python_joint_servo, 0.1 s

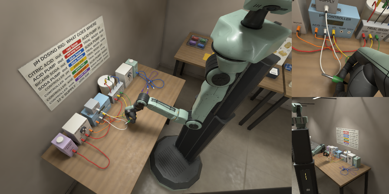R joints 50 -6 116 -1 -88 44, 371 -292 971, 24 34 -91, 5 -94 -34, 1, tips 22 41 128, 25 68 130, 8 53 76, -13 50 68. Torso joints 830. Base. Camera 629 222 1976, -37 -50 -78, -82 57 3
arm.servo_j([0.877, -0.102, 2.018, -0.018, -1.538, 0.770])
arm.gripper.move(0.001)
arm.move_thumb(0.022, 0.041, 0.128)
arm.move_index(0.025, 0.068, 0.130)
arm.move_middle(0.008, 0.053, 0.076)
arm.move_ring(-0.013, 0.050, 0.068)
torso.move(0.830)
base.move(0.000, 0.000, 0.000)

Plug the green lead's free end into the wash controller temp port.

arm.servo_j([0.898, -0.032, 1.946, -0.128, -1.590, 1.096])
arm.gripper.move(0.000)
arm.move_thumb(0.023, 0.049, 0.124)
arm.move_index(0.026, 0.061, 0.126)
arm.move_ring(-0.014, 0.052, 0.068)
